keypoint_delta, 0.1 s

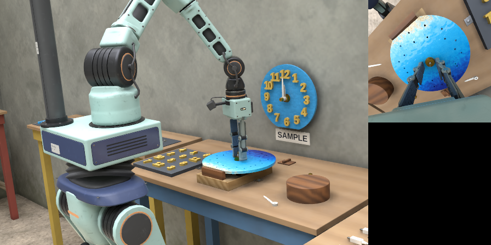R 144 454 1547, 0 100 -1, -33 1 94, 36. Base. Camera 535, -2 21 98, 100 8 0

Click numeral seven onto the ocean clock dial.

R499497500502500495498500504 B500500500
